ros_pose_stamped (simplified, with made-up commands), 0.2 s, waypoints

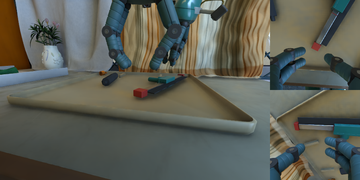R 535 -113 77, 31 9 -95, -78 60 -20, 36, tips 0 -27 146, 12 26 147, -12 26 147. L 383 -9 75, 0 3 -100, -23 -97 -3, 34, tips 0 26 146, 12 -25 146, -12 -25 147. Base. Head 0 16. Camera 177 0 82, 96 0 -28, 0 -100 0
right_pose: {position: {x: 0.5349, y: -0.1131, z: 0.0768}, orientation: {x: -0.447, y: 0.879, z: -0.031, w: 0.162}}
right_gripper: {position: 0.0363}
right_thumb: {thumb_x: 0.0000, thumb_y: -0.0273, thumb_z: 0.1455}
right_index: {index_x: 0.0115, index_y: 0.0258, index_z: 0.1465}
right_middle: {middle_x: -0.0115, middle_y: 0.0264, middle_z: 0.1467}
left_pose: {position: {x: 0.3826, y: -0.0086, z: 0.0745}, orientation: {x: -0.993, y: 0.116, z: 0.004, w: 0.014}}
left_gripper: {position: 0.0337}
left_thumb: {thumb_x: 0.0000, thumb_y: 0.0257, thumb_z: 0.1458}
left_index: {index_x: 0.0115, index_y: -0.0252, index_z: 0.1464}
left_middle: {middle_x: -0.0115, middle_y: -0.0249, middle_z: 0.1468}
base: {forward: 0.0000, left: 0.0000, turn_left: 0.000}
head: {pan: -0.002, tilt: 0.287}

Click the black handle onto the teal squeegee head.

right_pose: {position: {x: 0.5349, y: -0.1130, z: 0.0769}, orientation: {x: -0.447, y: 0.879, z: -0.031, w: 0.162}}
right_gripper: {position: 0.0368}
right_thumb: {thumb_x: 0.0000, thumb_y: -0.0275, thumb_z: 0.1457}
right_index: {index_x: 0.0115, index_y: 0.0265, index_z: 0.1462}
right_middle: {middle_x: -0.0115, middle_y: 0.0265, middle_z: 0.1465}
left_pose: {position: {x: 0.4060, y: 0.0082, z: 0.0815}, orientation: {x: -0.994, y: 0.103, z: -0.014, w: 0.012}}
left_gripper: {position: 0.0351}
left_thumb: {thumb_x: 0.0000, thumb_y: 0.0265, thumb_z: 0.1458}
left_index: {index_x: 0.0115, index_y: -0.0261, index_z: 0.1463}
left_middle: {middle_x: -0.0115, middle_y: -0.0257, middle_z: 0.1467}
